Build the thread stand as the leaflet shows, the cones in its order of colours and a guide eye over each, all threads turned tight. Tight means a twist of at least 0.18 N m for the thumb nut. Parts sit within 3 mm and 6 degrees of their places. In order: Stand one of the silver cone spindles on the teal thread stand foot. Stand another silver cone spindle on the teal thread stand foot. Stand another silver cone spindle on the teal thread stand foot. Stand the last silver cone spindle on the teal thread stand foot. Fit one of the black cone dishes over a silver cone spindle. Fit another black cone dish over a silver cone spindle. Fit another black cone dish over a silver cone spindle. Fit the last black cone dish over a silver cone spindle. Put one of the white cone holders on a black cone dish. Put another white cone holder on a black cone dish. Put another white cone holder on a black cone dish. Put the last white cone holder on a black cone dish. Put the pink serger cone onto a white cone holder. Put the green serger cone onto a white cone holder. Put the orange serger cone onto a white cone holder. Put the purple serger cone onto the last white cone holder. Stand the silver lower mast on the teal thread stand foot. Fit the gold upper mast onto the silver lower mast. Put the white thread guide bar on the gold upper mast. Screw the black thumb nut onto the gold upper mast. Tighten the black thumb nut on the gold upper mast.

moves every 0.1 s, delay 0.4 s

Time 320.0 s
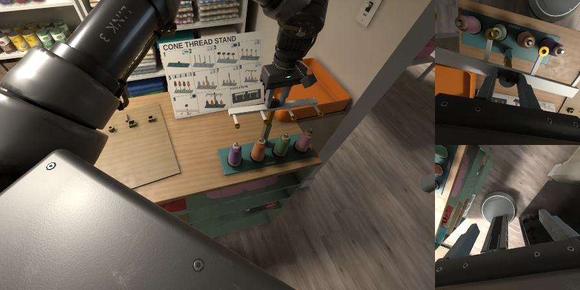C554 R585566272500600500587500451110e626487224 L543610368501600500405501469037e488515344 E529554

L500500500500437500500
L500500500500437500500e501506502
L499500500500437500500e502501500
L500500499500437501500e503499498
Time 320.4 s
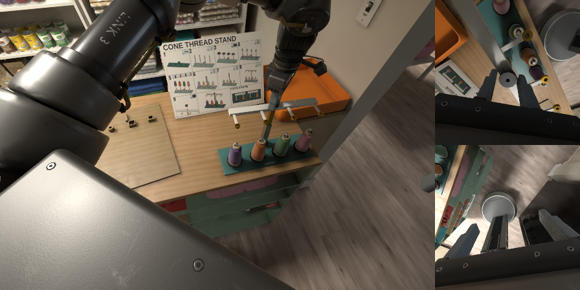C554 R585566272500600500587500451110e626487224 L543609368501600501457501410037e486520347 E529554

L500500499500438501500e503500498
L500500499500438500500e502500499
L500500500501437500500e501499499
L500500500500437500500e501501500
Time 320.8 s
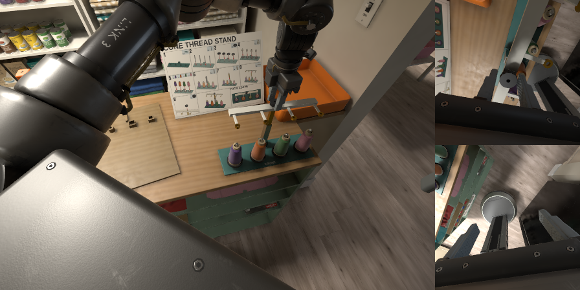C554 R585566272500600500587500451110e626487224 L543610368500600501529501404037e486524348 E529554

L500500500500437500500e502499499
L499500500500437500500e500500500
L500499500500437500500e500500500
L500499500500437500500e500502501
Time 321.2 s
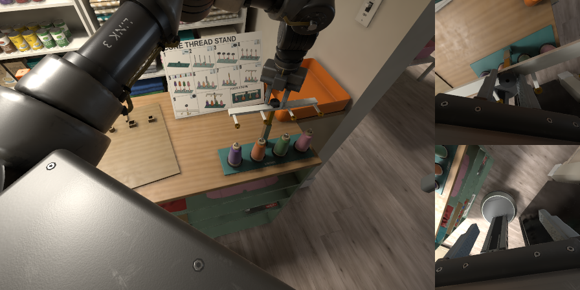C554 R585566272500600500587500451110e626487224 L543610368499600500594501467037e487523348 E529554

L500500500500438500500e501500500
L500500500500438500500e500499500
L500500499500437500500e499501501
L499500499500438500500e499500501
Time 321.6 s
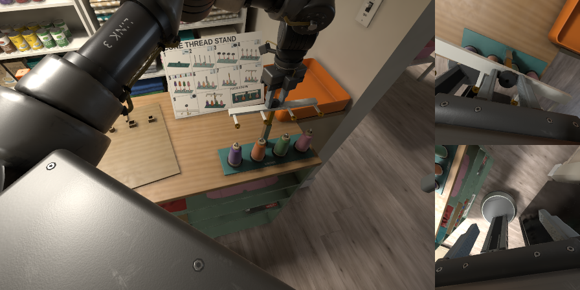C554 R585566272500600500587500451110e626487224 L543610368499600500588501548037e487524347 E529554

L499500499500437500500e498500501
L500500500500438500500e498500501
L500500500500437500500e498503502
L500500500500440500500
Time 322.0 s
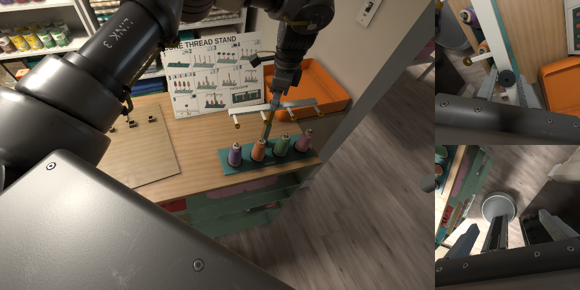C554 R585566272500600500587500451110e626487224 L543610368500600499524501597037e487524348 E529554

L500500500500460500500
hold
hold
L500499500500500500463
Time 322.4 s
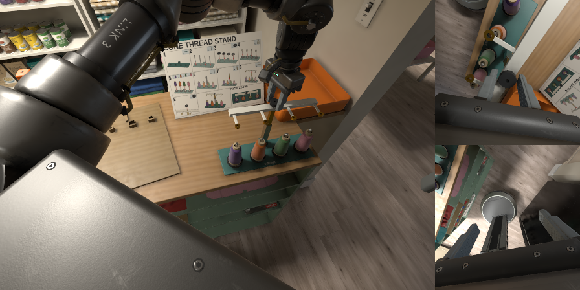C554 R585566272500600500587500451110e626487224 L543610368500600499453501588037e486524348 E529554

hold
hold
hold
hold
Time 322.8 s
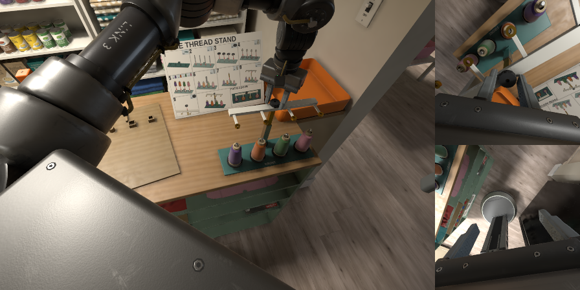C554 R585566272500600500587500451110e626487224 L543610368501600499419501558037e486526349 E529554

hold
L499500500500523500500
L499500500500546500500e502490496
L500500500500561500500
L500500500500562500500e505484492
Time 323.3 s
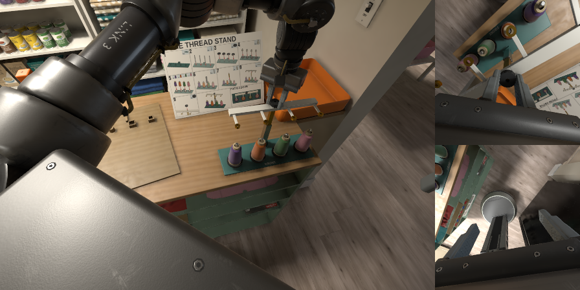C554 R585566272500600500587500451110e626487224 L543610368501600499419501558027e486526349 E529554

L500500500500562500500
L499500500500563500500
L499500500500564500500e503492495
L499500500500564500500e501497498
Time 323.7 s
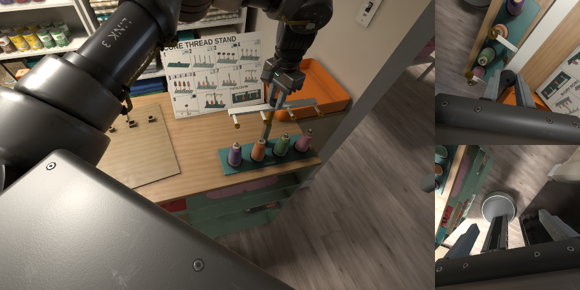C554 R585566272500600500587500451110e626487224 L543610368501600499446501584027e486523348 E529554

L500500500500563500500e502500499
L500500500500563500500e502500499
L500500500500563500500e502500499
L499501500501563500500e500500500
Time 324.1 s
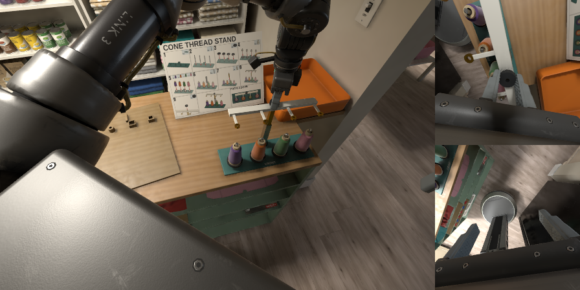C554 R585566272500600500587500451110e626487224 L543610368500600499536501593027e488518345 E529554

L499501500501563500500e500501501
L499501500500561500500
L500500501500548500500e501500500
L500500501500534500500
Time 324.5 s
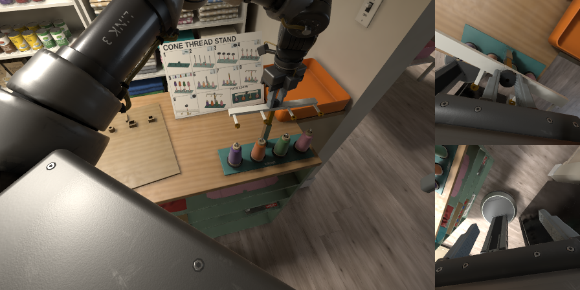C554 R585566272500600500587500451110e626487224 L543610368499600499589501545027e488518345 E529554

L500500501500523500500e500502501
L500500500500521500500
L500500500501521500500e500500500
L500500500501521500500e499502501
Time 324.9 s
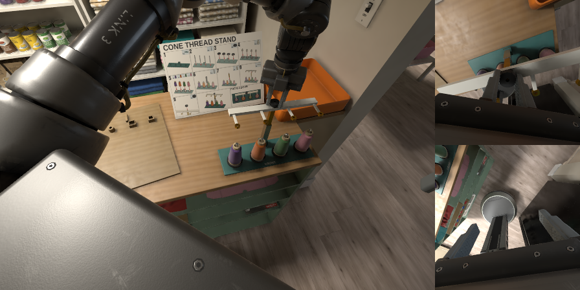C554 R585566272500600500587500451110e626487224 L543610368499600500592501460027e488518345 E529554

L500500501500520500500
L500500501500520500500
L500500500500521500500
L500500500501521500500e500499500
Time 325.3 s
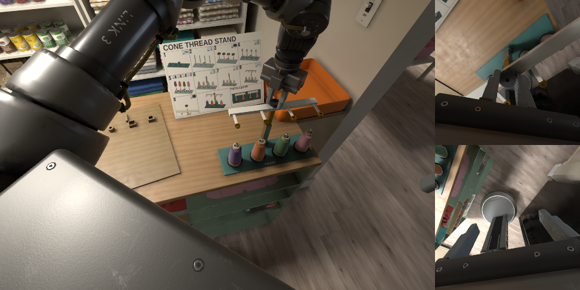C554 R585566272500600500587500451110e626487224 L543610368499600500578501437027e488518345 E529554

L500500500501521500500
L500500501500521500500
L500500501500521500500e499499500
L500500500500521500500
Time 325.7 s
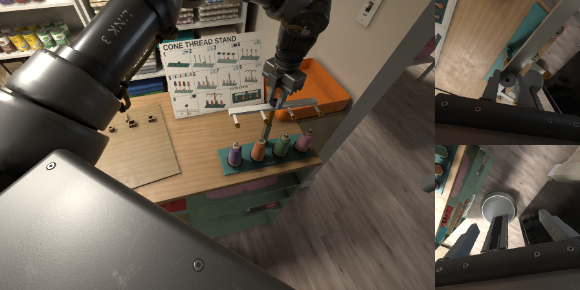C554 R585566272500600500587500451110e626487224 L543610368500600500555501417027e488517345 E529554

L500500500501521500500e498503502
L500500500501521500500
L500500500500521500500
L500500501500521500500e499499500
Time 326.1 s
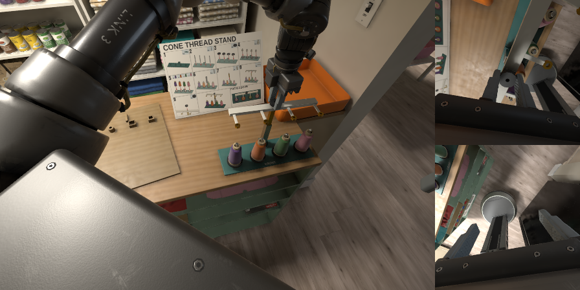C554 R585566272500600500587500451110e626487224 L543610368500600501530501404027e488517345 E529554

L500500500500521500500
L500500500500521500500e499501501
L500500500500521500500
L500500500500520500500
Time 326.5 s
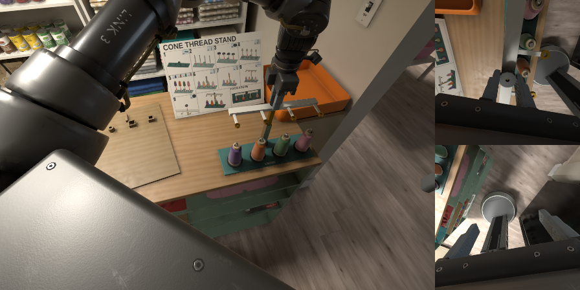C554 R585566272500600500587500451110e626487224 L543610368500600501502501400027e488517345 E529554

L500500500500516500500e499501501
L500500500501512500500
L500500500500497500500e500499499
hold
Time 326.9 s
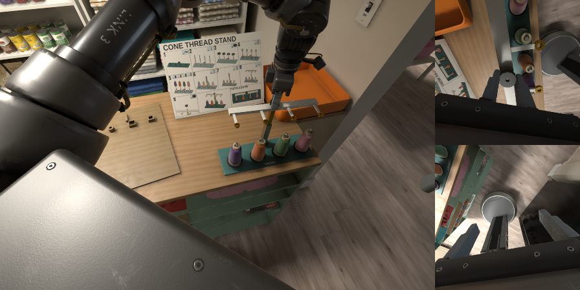C554 R585566272500600500587500451110e626487224 L543610368500600501479501402027e488518345 E529554

hold
hold
hold
L500500500500499500500
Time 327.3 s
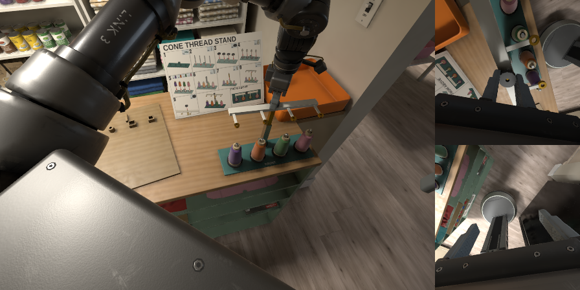C554 R585566272500600500587500451110e626487224 L543610368500600501462501408027e488518345 E529554

hold
L500500500500499500500
L500500500500499500500
hold
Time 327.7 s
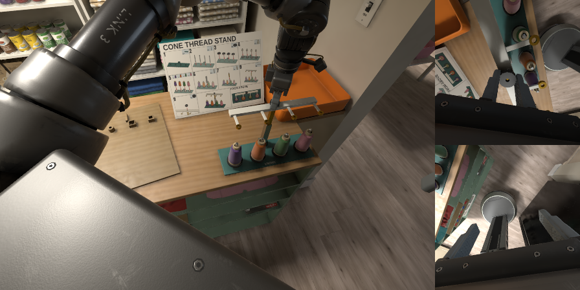C554 R585566272500600500587500451110e626487224 L543610368500600501467501406027e488517345 E529554

hold
L500500500500500500519
hold
hold
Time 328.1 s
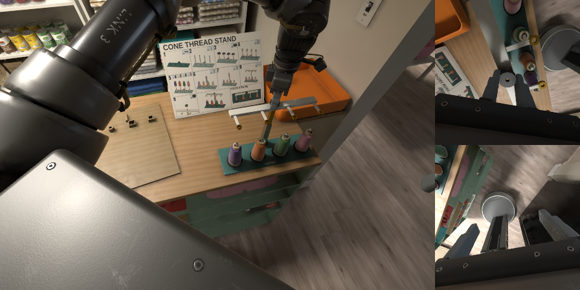C554 R585566272500600500587500451110e626487224 L543610368500600501468501405027e488517345 E529554

hold
L499498500
L499489500
L499477500
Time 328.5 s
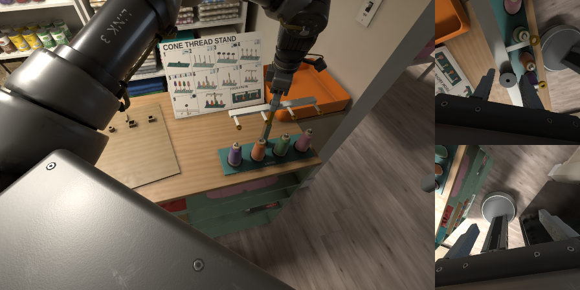C554 R585566272500600500587500451110e626487224 L543610368500600500469501405046e488517345 E529554

L495463498
L489455497
L479460495
L472472494
L473486494
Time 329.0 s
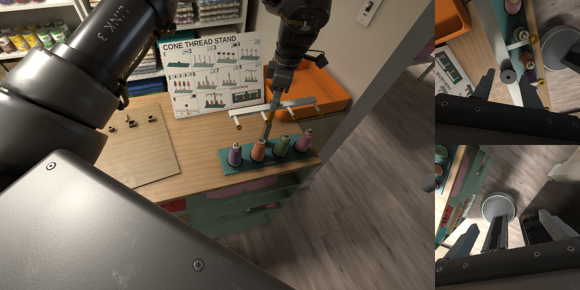C554 R585566272500600500587500451110e626486224 L543606368500600501469501405046e487515344 E529554

L480493496
L489498498
hold
hold
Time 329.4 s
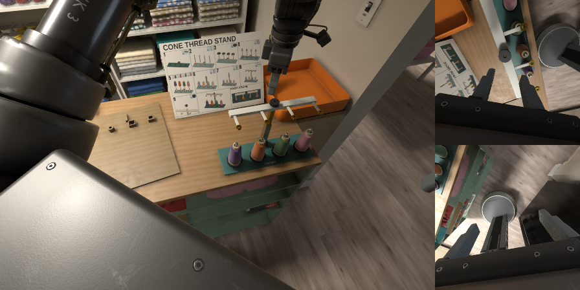C554 R585566272500600500587500451110e625487224 L536591366500600501469501405046e479504343 E529554

hold
hold
hold
hold
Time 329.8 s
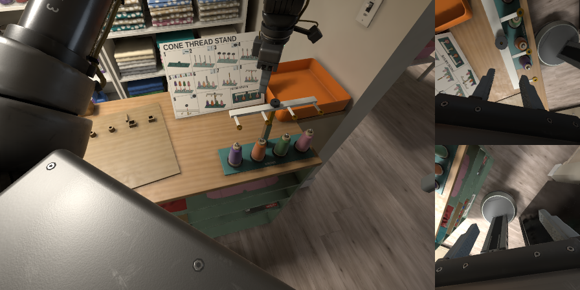C554 R585566272500600500587500451110e626486224 L531590365500600501469501405046e473502344 E529554

hold
hold
L500500499
hold
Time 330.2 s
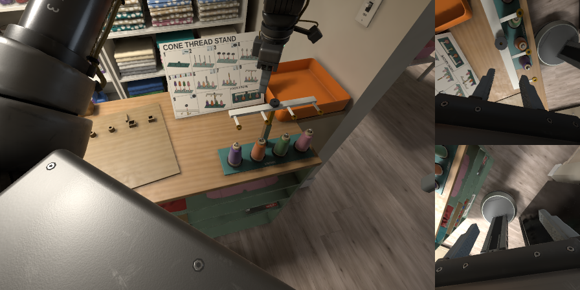C554 R585566272500600500587500451110e626487224 L531589365500600501469501405046e473502344 E529554

hold
hold
hold
L500500500
hold
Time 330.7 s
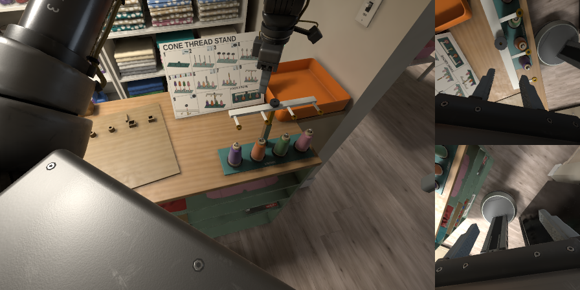C554 R585566272500600500587500451110e626487224 L531590365500600501469501405046e473502344 E529554

hold
hold
hold
hold
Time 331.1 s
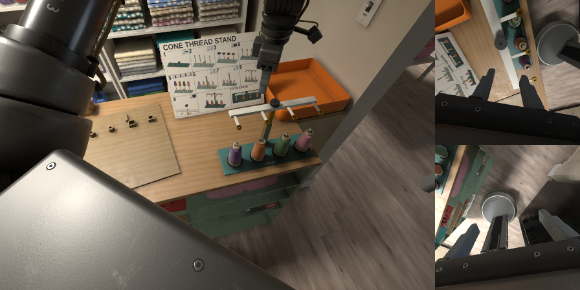C554 R585566272500600500587500451110e626487224 L531590365500600501469501405046e473502344 E529554

done
